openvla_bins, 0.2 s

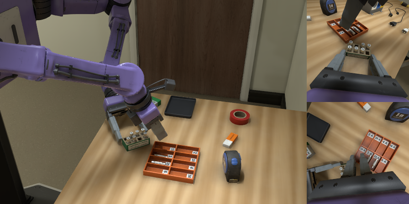R 17 83 995, 39 66 64, 41 50 -77, 17. L -64 92 1068, 38 86 -33, -90 25 -36, 72. Camera 1486, -1 -83 -55

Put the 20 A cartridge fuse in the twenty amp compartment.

118 122 135 142 94 86 46 128 128 128 128 128 128 169
